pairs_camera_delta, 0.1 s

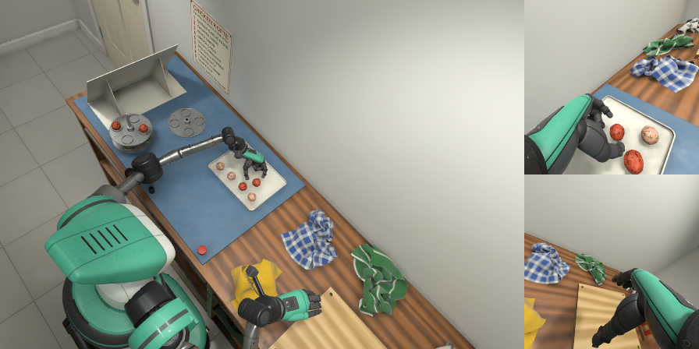R 96 374 1025, 10 45 89, 95 -30 4, 96, tips 15 -12 123, 21 106 124, 4 106 125, -13 107 122, -28 104 102. L -28 8 1485, -2 82 57, -97 11 -20, 33, tips 15 -13 124, 15 -80 126, 6 -43 74, -10 -40 66, -22 -39 59. Base. Camera 1354, 13 -51 -85

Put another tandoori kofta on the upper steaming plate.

R: position x=+0 y=+0 z=+0 thumb thumb_x=+0 thumb_y=+0 thumb_z=+0 | L: position x=+3 y=+0 z=+1 rotation rx=-0.2 ry=+0.7 rz=+1.3 grip=+1 thumb thumb_x=+0 thumb_y=+0 thumb_z=+0 index index_x=+0 index_y=+0 index_z=+0 middle middle_x=+0 middle_y=+0 middle_z=+0 ring ring_x=+0 ring_y=+0 ring_z=+0 little little_x=+0 little_y=+0 little_z=+0 | base forward=+0 left=+0 turn_left=+0.0
